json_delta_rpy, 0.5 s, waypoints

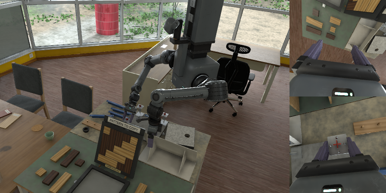R 389 -261 127, 45 42 -79, 68 -73 0, 57. L 429 346 472, 0 0 -100, -60 -80 0, 94. Base. Camera 869 1233 1413, -32 -77 -55, -93 36 5

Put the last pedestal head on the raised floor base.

{"right": {"position": {"x": -0.2, "y": -1.0, "z": -12.5}, "grip": 0.51}, "left": {"position": {"x": 0.1, "y": 0.0, "z": 0.0}}, "base": {"forward": -0.1, "left": 0.0, "turn_left": 0.0}}
